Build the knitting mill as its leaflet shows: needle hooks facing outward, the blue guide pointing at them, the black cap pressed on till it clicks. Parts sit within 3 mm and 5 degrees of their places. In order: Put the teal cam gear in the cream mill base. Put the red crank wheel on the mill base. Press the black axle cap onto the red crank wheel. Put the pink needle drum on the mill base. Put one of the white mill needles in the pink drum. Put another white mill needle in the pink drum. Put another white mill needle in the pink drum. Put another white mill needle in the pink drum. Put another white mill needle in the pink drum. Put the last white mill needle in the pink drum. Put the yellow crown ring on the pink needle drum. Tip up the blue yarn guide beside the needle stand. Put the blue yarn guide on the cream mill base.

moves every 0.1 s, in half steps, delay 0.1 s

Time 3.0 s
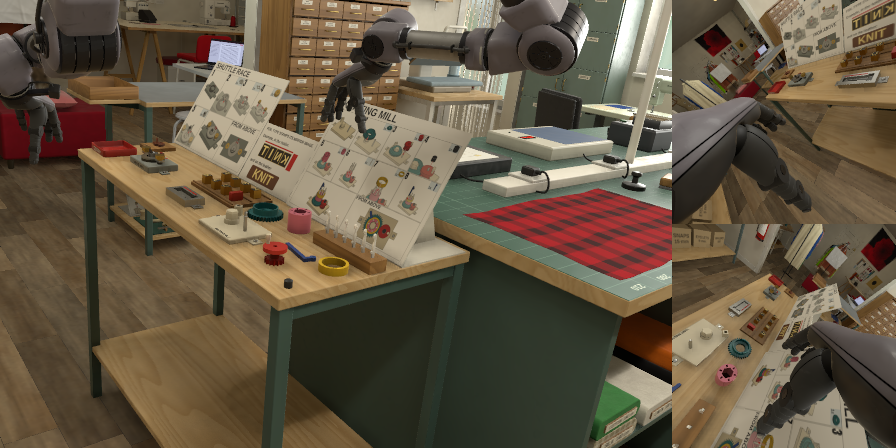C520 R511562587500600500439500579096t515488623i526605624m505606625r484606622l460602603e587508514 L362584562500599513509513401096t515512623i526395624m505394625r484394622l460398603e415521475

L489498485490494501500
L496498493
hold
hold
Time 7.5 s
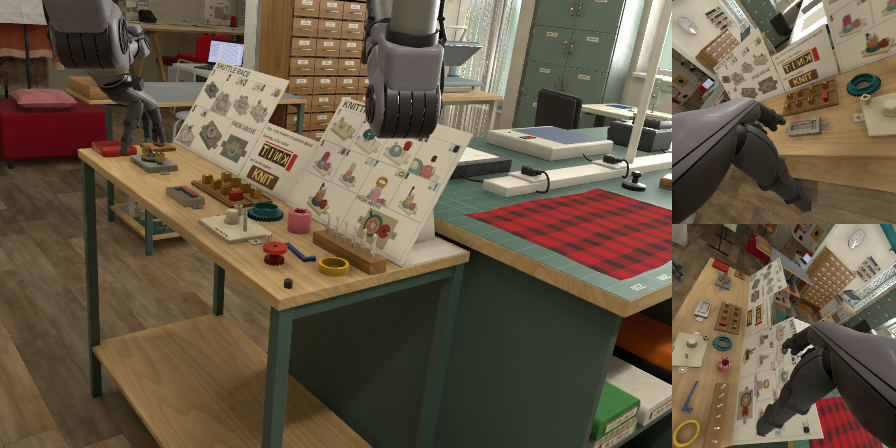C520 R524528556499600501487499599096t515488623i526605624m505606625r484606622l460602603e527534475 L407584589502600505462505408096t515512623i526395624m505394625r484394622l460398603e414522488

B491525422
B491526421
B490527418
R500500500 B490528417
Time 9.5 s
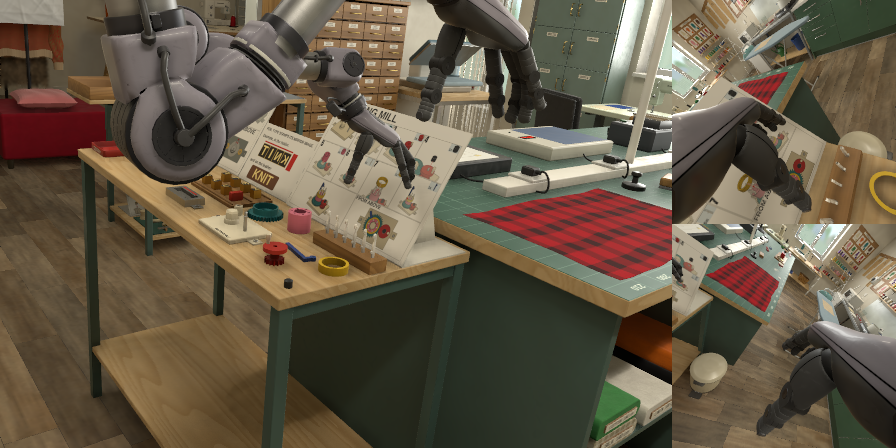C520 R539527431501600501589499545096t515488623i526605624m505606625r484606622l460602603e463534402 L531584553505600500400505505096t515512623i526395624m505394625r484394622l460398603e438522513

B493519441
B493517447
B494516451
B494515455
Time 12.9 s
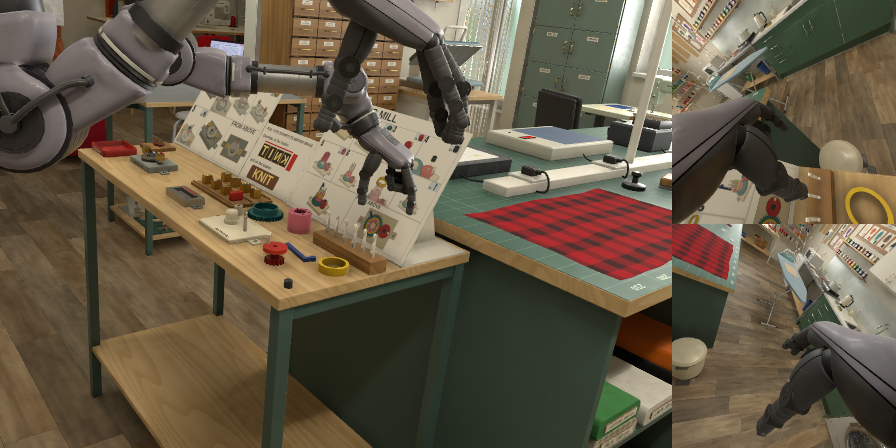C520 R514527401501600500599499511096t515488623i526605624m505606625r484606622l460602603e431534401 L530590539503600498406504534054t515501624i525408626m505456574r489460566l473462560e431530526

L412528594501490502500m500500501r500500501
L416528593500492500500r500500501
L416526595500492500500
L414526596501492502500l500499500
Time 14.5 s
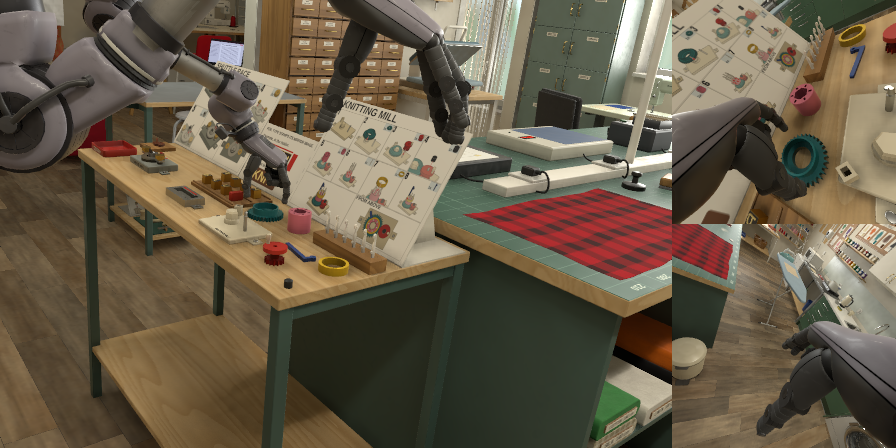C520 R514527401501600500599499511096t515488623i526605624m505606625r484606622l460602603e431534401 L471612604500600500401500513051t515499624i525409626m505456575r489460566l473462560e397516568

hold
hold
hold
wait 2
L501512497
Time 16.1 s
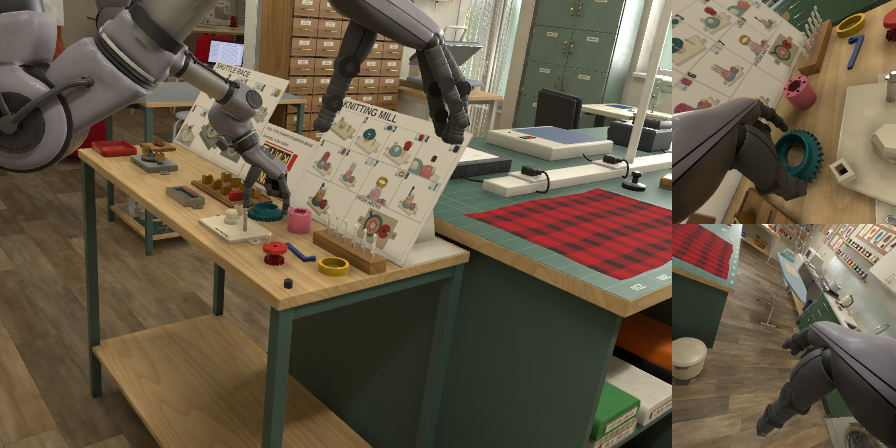C520 R514527401501600500599499511096t515488623i526605624m505606625r484606622l460602603e431534401 L471618604500600500401500513050t515498624i524410626m505456575r489460566l473462560e403518566

Lt500495500i500505500
Lt500495500i500505500
Lt500496500i500505500
Lt500496500i500505500
Lt500497500i500505500
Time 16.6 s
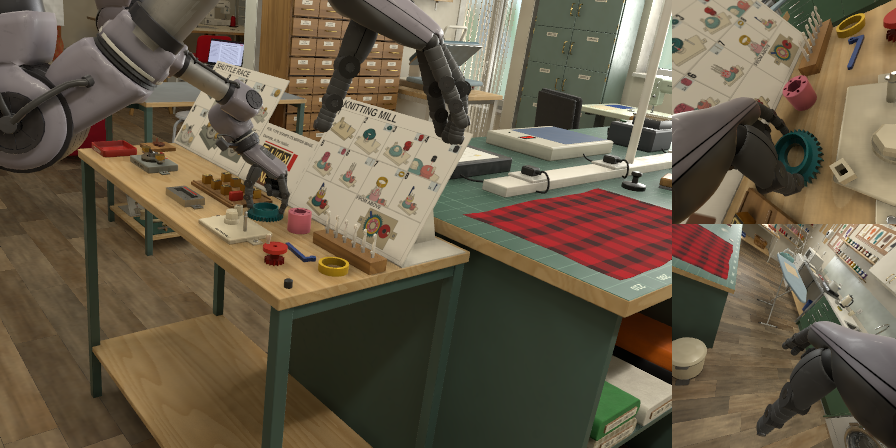C520 R514527401501600500599499511096t515488623i526605624m505606625r484606622l460602603e431534401 L471618604500600500401500513039t515491624i524417626m505456575r489460566l473462560e403518566

Lt500497500i500505500
Lm500500499
Lt500490500i499510499m500500497r500500497l500500498
Lt501483499i499516498
Li499516497m500500497r500500497l500500497
Lt502481498i499518497m500500497r500500497
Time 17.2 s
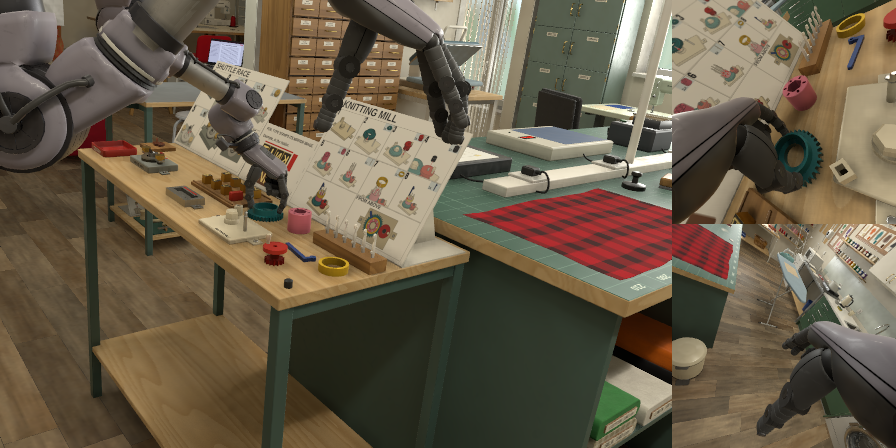C520 R514527401501600500599499511096t515488623i526605624m505606625r484606622l460602603e431534401 L471618604500600500401500513035t514489625i523421626m505456572r489460564l473462558e403518566

Lm500500497r500500497l500500498
Lm500500497r500500497l500500498
Lm500500497r500500497l500500498
L500498500
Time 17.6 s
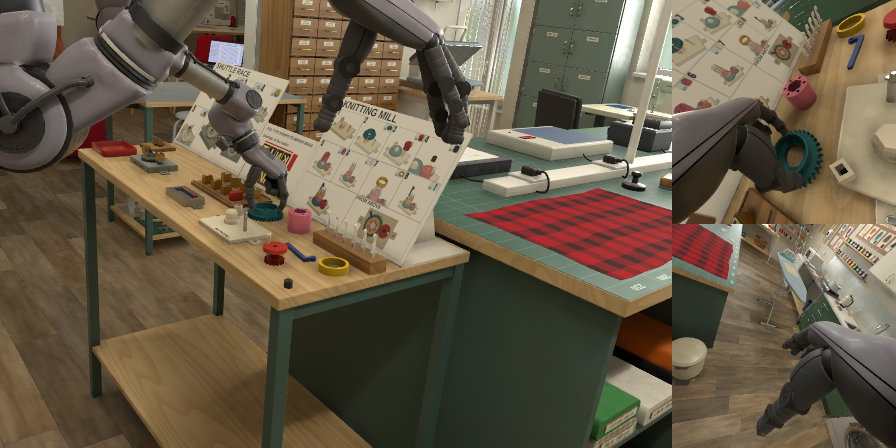C520 R514527401501600500599499511096t515488623i526605624m505606625r484606622l460602603e431534401 L471618604500600500401500513035t514489625i523421626m505456569r489460560l473462556e403518566

L500486500m500500497r500499497l500499498
L500472500
L499458503500498500500t503482498m500500497l500499498
L497450499500496500500m500499498r500499499l500499498
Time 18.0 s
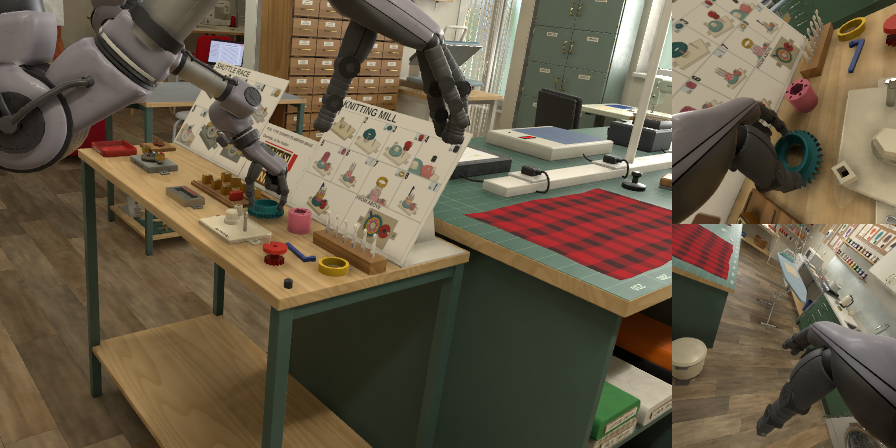C520 R514527401501600500599499511096t515488623i526605624m505606625r484606622l460602603e431534401 L471615604500600500401500513035t514489625i523421626m505456565r488459557l473461553e399517567

L486458483500480500500
L475472466500460500500
L469480453499452498500
L470482451499448498500
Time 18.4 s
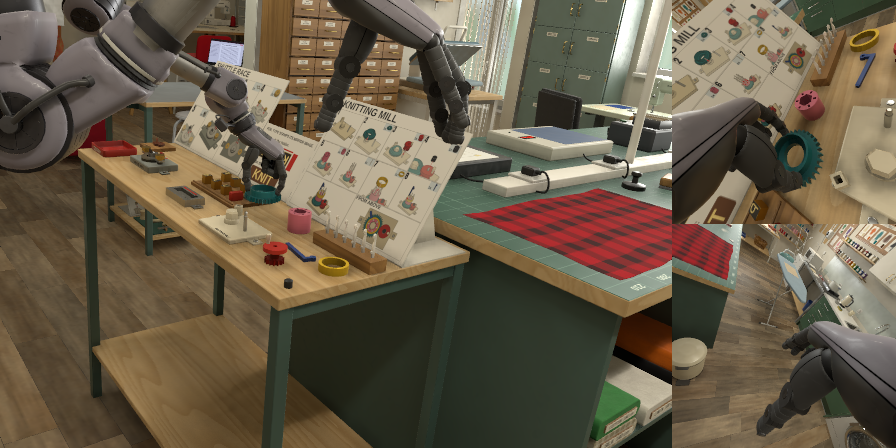C520 R514527401501600500599499511096t515488623i526605624m505606625r484606622l460602603e431534401 L468606601499600500400499498035t514489625i523421626m505455563r488458556l472460551e385515567

L471488453499446498500
L467494447501444497500
L461496443502438499500
L458496440500430500500
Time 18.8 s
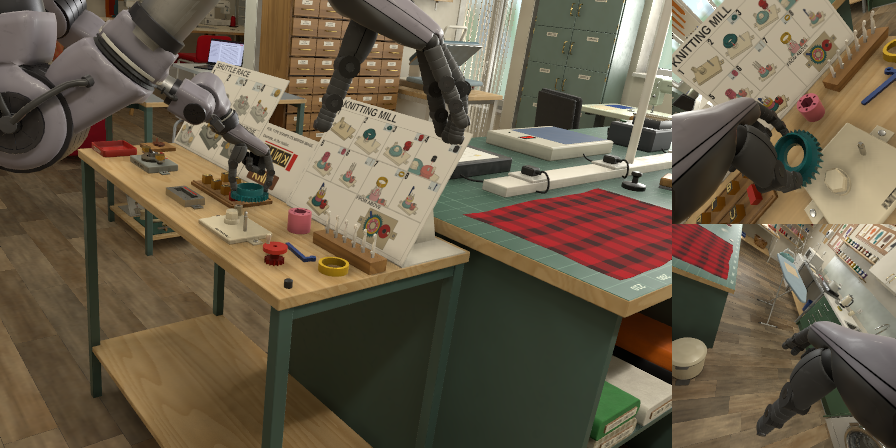C520 R514527401501600500599499511096t515488623i526605624m505606625r484606622l460602603e431534401 L461603590499600500409499459035t514489625i523421626m505455563r488458556l472460551e371517556

L467506454501444497500
L482522474502470499500
L493526490500488500500
L499516496t504482498m500500499r500499500l500499499
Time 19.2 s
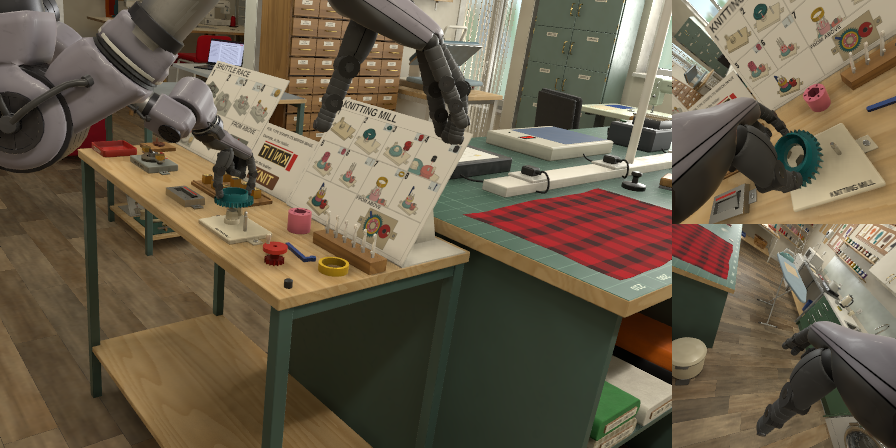C520 R514527401501600500599499511096t515488623i526605624m505606625r484606622l460602603e431534401 L454604581500600500431500427035t514489625i523421626m505455563r488458556l472460551e367522542

L498508501
hold
hold
hold
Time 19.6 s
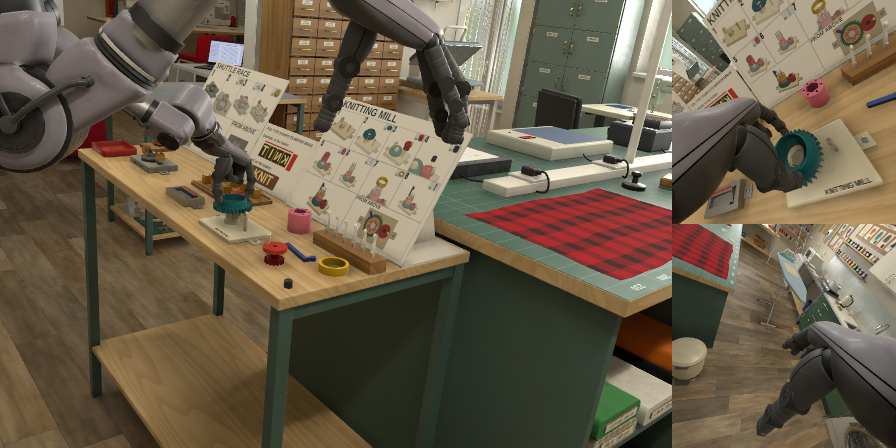C520 R514527401501600500599499511096t515488623i526605624m505606625r484606622l460602603e431534401 L454607580500600500432500427035t516489625i523421626m505455562r488457556l472460550e367522541

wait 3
L499506503499500503500
L499514503
L500518500
L499520498
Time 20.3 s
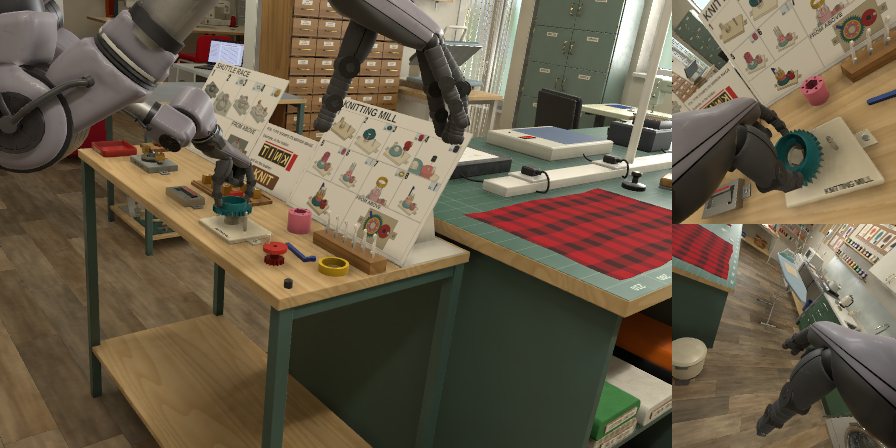C520 R514527401501600500599499511096t515488623i526605624m505606625r484606622l460602603e431534401 L454608581499600499432499427035t516489625i523421626m505455562r488457556l472460550e368523541

L497522499
L500520500
L500518500
L500516500
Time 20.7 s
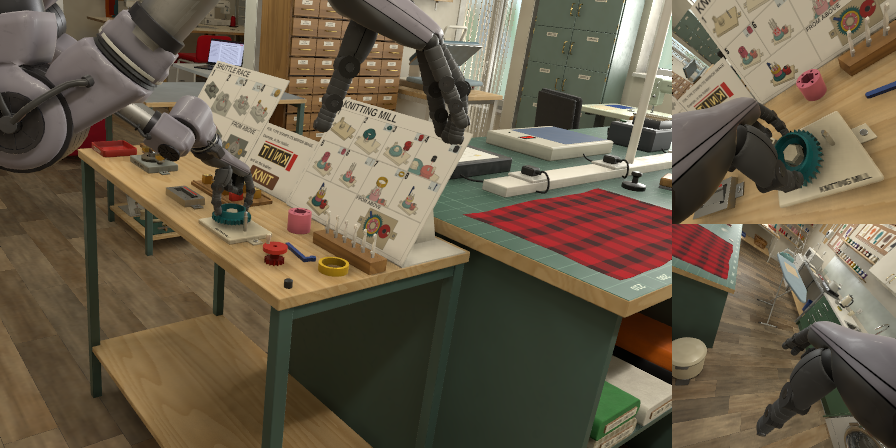C520 R514527401501600500599499511096t515488623i526605624m505606625r484606622l460602603e431534401 L454613580499600500432499427035t516489625i523421626m505455562r488457556l472460550e371525539

L500510500
hold
hold
Lt501486499i499514498
L500498500t500495500i499505500
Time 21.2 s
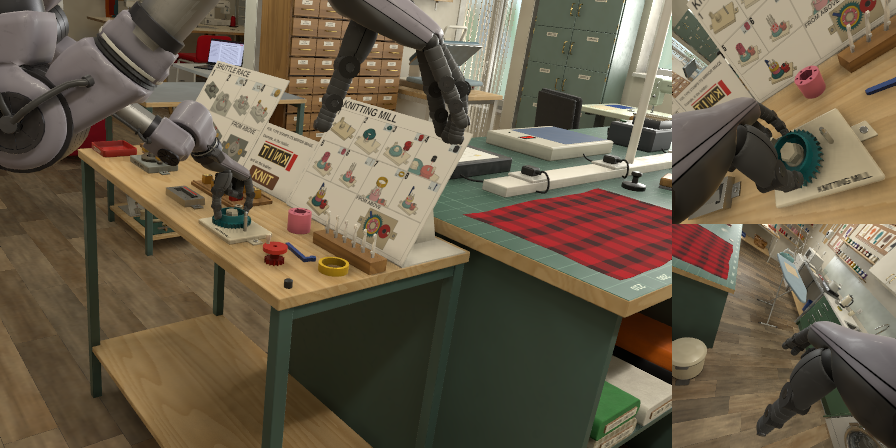C520 R514527401501600500599499511096t515488623i526605624m505606625r484606622l460602603e431534401 L454615581499600500432499426035t516489625i523421626m505455562r488457556l472460550e372525539

Lt500501500i500499500
L500498500
L500496500t501501500
L500492500i500499500
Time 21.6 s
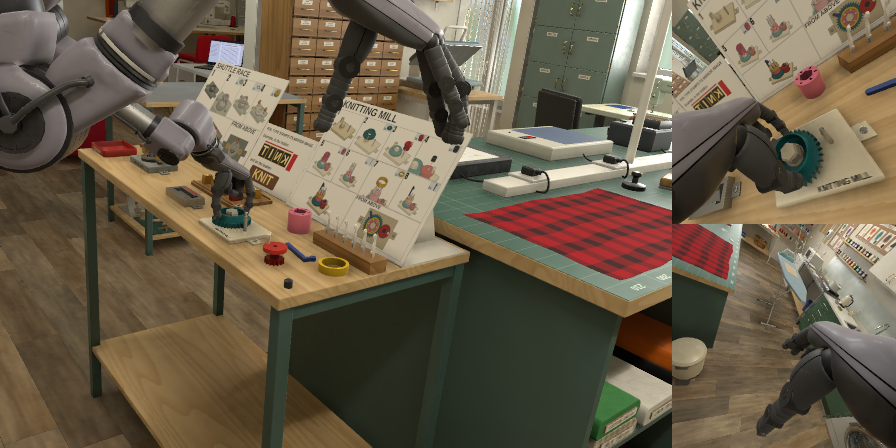C520 R514527401501600500599499511096t515488623i526605624m505606625r484606622l460602603e431534401 L454615580499600499432499426038t515490625i524419626m505455562r488457556l472460550e372525539

L500476500t500503500i500497500
L501464497500504500500t500507500i501492500m500501503r500501503l500501503
L509468487500522500500i501492500m500501506r500501505l501502505
L517478474500544500500t500503500m500500507r500501505l501502506
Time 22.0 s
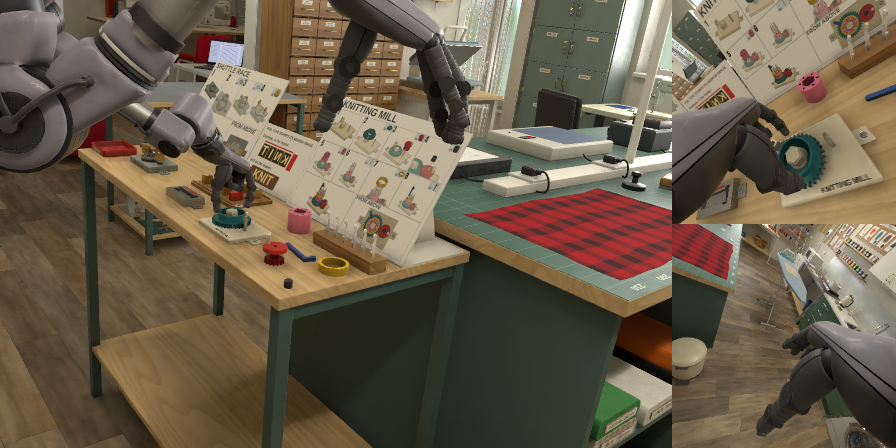C520 R514527401501600500599499511096t515488623i526605624m505606625r484606622l460602603e431534401 L454610580499600500431499427043t515493625i524416626m505456563r488457557l472460551e369524540

L526488461500566500500m500500506r500501505l500502505
L532490455500580500500i500501500m500500507r500502506l500501505
L535490451498584501500t500497500i500503500
L537492449498586501500m500500502r500501502l500500501
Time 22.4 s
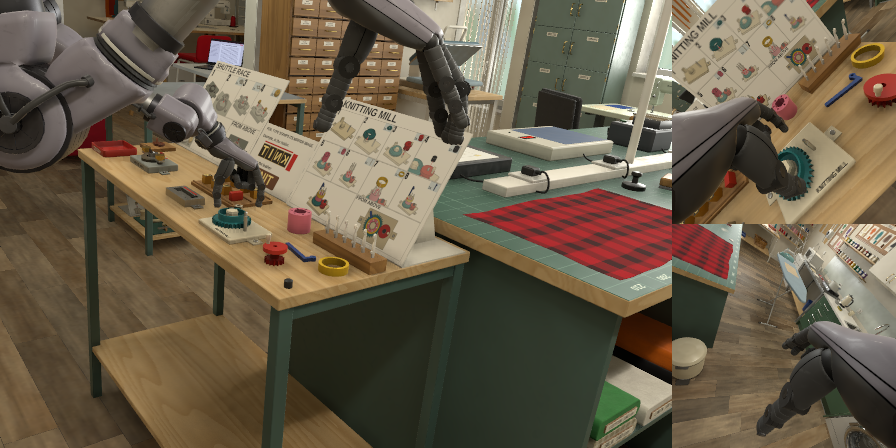C520 R514527401501600500599499511096t515488623i526605624m505606625r484606622l460602603e431534401 L459606572499600500406499465048t515497625i524411626m505456572r489459564l473463558e367522543

L537492449498588501500t500501500i500500499
L537492449498588501500t500499500i500501500
L537490449498586501500t500496500i500505500
L536490447496586501500t500501499i500501500m500500501
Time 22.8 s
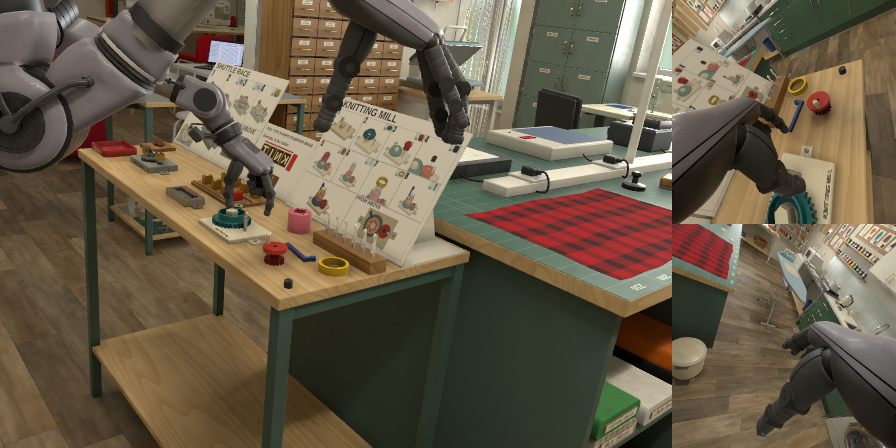C520 R514527401501600500599499511096t515488623i526605624m505606625r484606622l460602603e431534401 L467605561499600501404499528046t515496625i524413625m505456574r489460566l473463559e374522550

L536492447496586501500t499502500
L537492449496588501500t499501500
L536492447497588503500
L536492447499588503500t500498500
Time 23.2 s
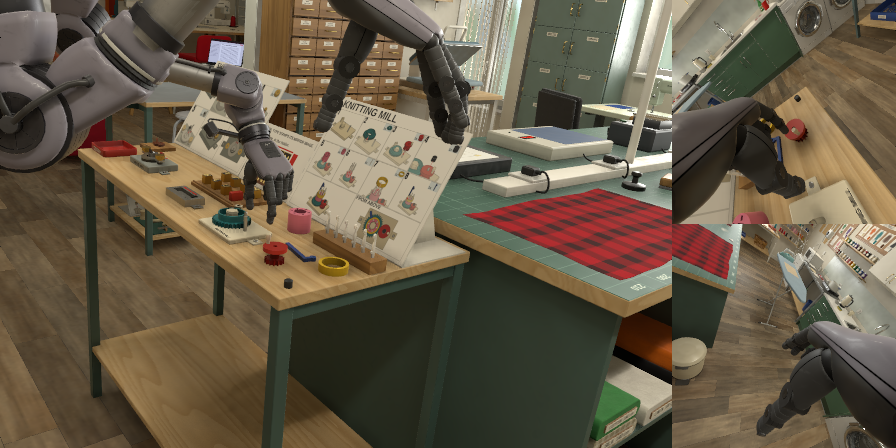C520 R514527401501600500599499511096t515488623i526605624m505606625r484606622l460602603e431534401 L474603550500600501441499581045t515496625i524414625m505456575r489460566l473463559e390526550

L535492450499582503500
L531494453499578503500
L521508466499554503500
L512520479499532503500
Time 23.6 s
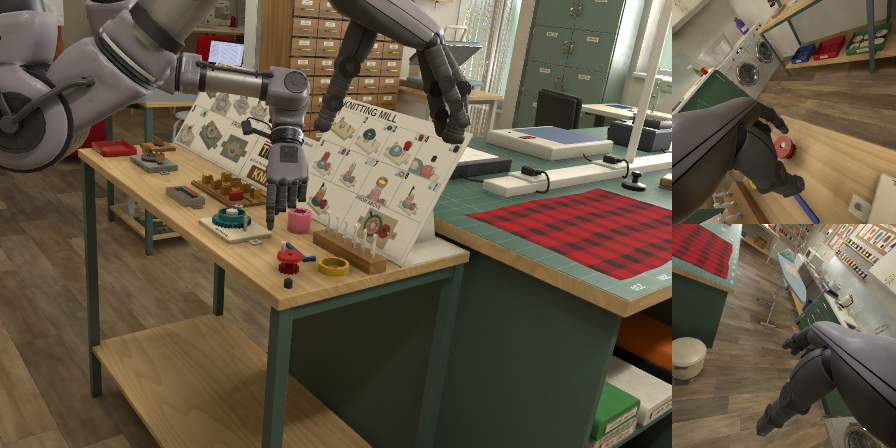C520 R515527401501600500599499511096t515488623i526605624m505606625r484606622l460602603e431534401 L481602539501600500499500600044t515494625i524414625m505456575r489460566l473463559e411531540

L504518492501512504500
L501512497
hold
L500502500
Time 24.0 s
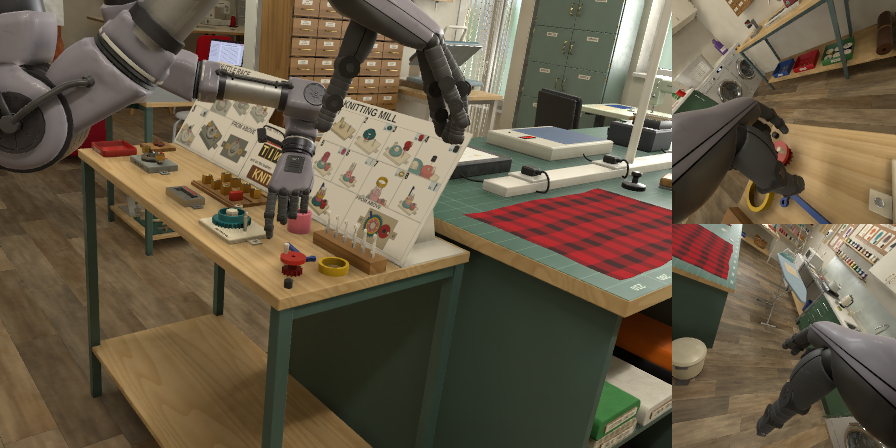C520 R515527401501600500599499511096t515488623i526605624m505606625r484606622l460602603e431534401 L483605536500600500513500599044t515494625i524414625m505456575r489460566l473463559e419531535

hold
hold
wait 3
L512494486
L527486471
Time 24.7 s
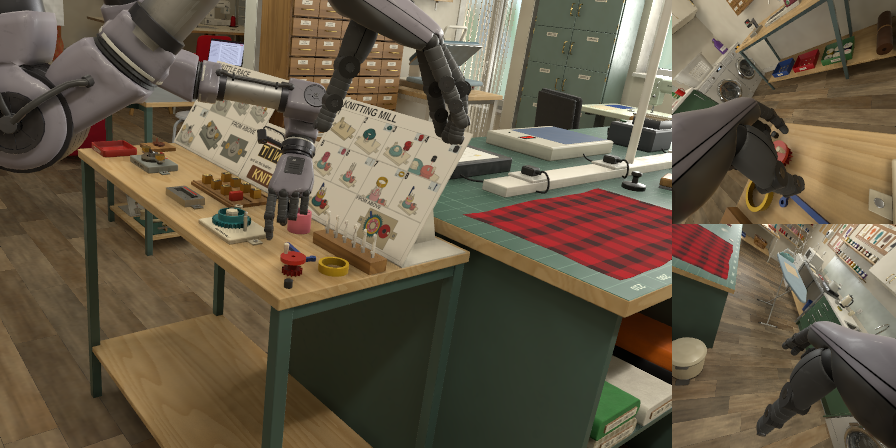C520 R514527401501600500599499511096t515488623i526605624m505606625r484606622l460602603e431534401 L483605536500600500513500599044t515494625i524414625m505456575r489460566l473463559e419531535

L541482456
L543484451
L531500465
L514516483
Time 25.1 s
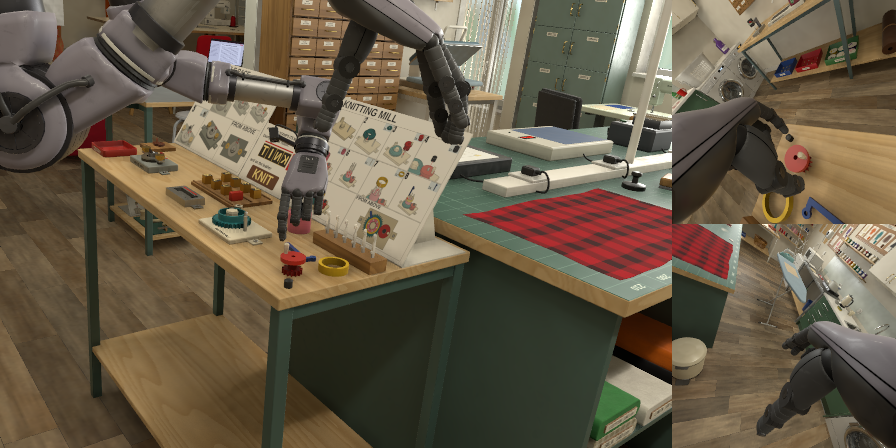C520 R514527401501600500599499511096t515488623i526605624m505606625r484606622l460602603e431534401 L490602528500600500513500599044t515494625i524414625m505456575r489460566l473463559e425531528

L503518495
L500510500
L500504500
hold
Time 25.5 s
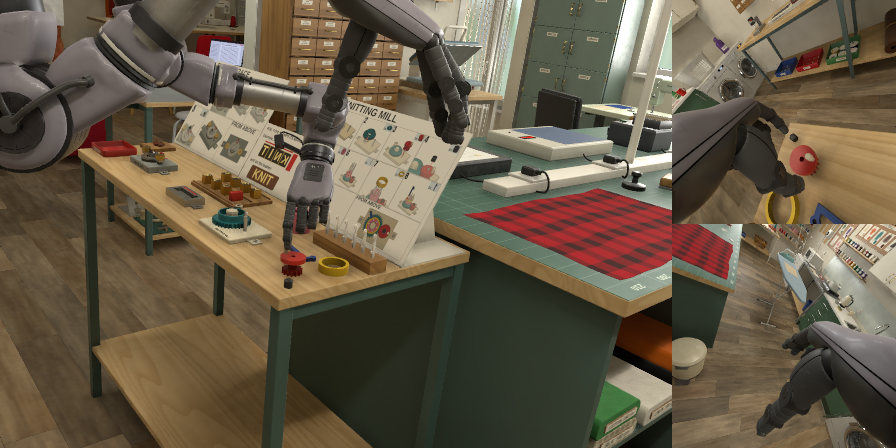C520 R514527401501600500599499511096t515488623i526605624m505606625r484606622l460602603e431534401 L492605526499600500513500599044t515494625i524414625m505456575r489460566l473463559e428531526

hold
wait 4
L501510502
L499522503499498498500
L498526501
